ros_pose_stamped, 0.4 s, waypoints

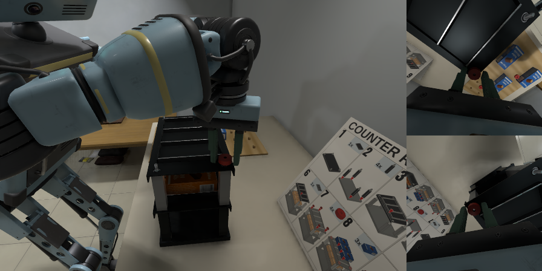R 616 -233 1064, 0 1 -100, -98 18 0, 34. L 575 7 1064, 0 0 -100, -60 80 0, 34. Base. Camera 602 -588 1307, -7 87 -48, 100 7 -2
right_pose: {position: {x: 0.6157, y: -0.2329, z: 1.0637}, orientation: {x: -0.641, y: 0.768, z: 0.003, w: 0.004}}
right_gripper: {position: 0.0336}
left_pose: {position: {x: 0.5754, y: 0.0075, z: 1.0641}, orientation: {x: -0.317, y: 0.948, z: 0.001, w: 0.002}}
left_gripper: {position: 0.0339}
base: {forward: 0.0000, left: 0.0000, turn_left: 0.000}

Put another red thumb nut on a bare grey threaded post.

right_pose: {position: {x: 0.6160, y: -0.2320, z: 1.0750}, orientation: {x: -0.682, y: 0.732, z: 0.003, w: 0.004}}
left_pose: {position: {x: 0.5751, y: 0.0079, z: 1.0747}, orientation: {x: -0.368, y: 0.930, z: 0.002, w: 0.002}}
left_gripper: {position: 0.0340}
